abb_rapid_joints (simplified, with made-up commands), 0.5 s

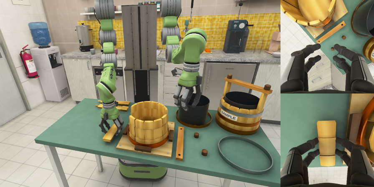R joints -10 2 28 58 34 -106 -35, 501 -121 831, 0 0 -100, 19 98 0, 39, tips 18 -28 146, 18 27 146, -18 27 146, -18 -27 146. L joints 5 13 38 64 118 152 63, 572 238 1034, 2 -2 -100, -66 75 -3, 34, tips 19 25 147, 18 -25 147, -18 -25 147, -18 25 147. Torso joints 843. Base. Camera 1169 96 1370, -90 -8 -43, -7 100 -4
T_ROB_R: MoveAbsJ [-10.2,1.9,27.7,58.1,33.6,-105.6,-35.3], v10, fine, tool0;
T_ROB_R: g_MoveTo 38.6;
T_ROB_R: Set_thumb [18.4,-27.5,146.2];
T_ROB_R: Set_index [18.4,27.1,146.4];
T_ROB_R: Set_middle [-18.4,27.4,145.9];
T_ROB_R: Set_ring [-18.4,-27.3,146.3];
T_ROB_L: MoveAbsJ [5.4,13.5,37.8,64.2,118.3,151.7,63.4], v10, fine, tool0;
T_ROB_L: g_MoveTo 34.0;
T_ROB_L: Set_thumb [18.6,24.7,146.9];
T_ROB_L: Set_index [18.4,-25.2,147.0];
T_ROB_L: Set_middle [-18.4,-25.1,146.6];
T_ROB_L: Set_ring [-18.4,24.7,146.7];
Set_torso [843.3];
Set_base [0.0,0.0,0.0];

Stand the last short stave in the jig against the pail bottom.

T_ROB_R: MoveAbsJ [-6.3,-1.8,41.3,53.8,58.0,-128.6,-16.7], v150, fine, tool0;
T_ROB_R: g_MoveTo 24.1;
T_ROB_R: Set_thumb [18.4,-19.5,144.4];
T_ROB_R: Set_index [18.4,15.0,143.4];
T_ROB_R: Set_middle [-18.4,16.1,143.3];
T_ROB_R: Set_ring [-18.4,-14.0,143.3];
T_ROB_L: MoveAbsJ [-2.9,-9.4,37.4,96.0,126.4,151.3,77.4], v300, fine, tool0;
T_ROB_L: g_MoveTo 34.1;
T_ROB_L: Set_thumb [18.6,24.8,146.9];
T_ROB_L: Set_index [18.4,-25.3,147.0];
T_ROB_L: Set_middle [-18.4,-25.1,146.5];
T_ROB_L: Set_ring [-18.4,24.8,146.7];
